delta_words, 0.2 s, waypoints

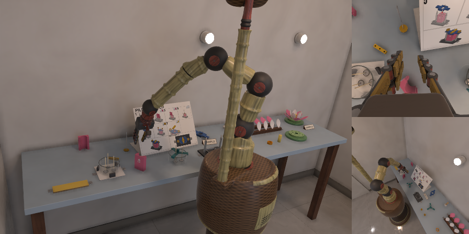R -152 786 1544, -22 88 42, 91 4 40, 34. Base. Camera 938, 3 38 92, 100 -7 0

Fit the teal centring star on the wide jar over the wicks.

R right 44 down 6 away 40 tipnear 2 cw 2 tipright 1 B500500500
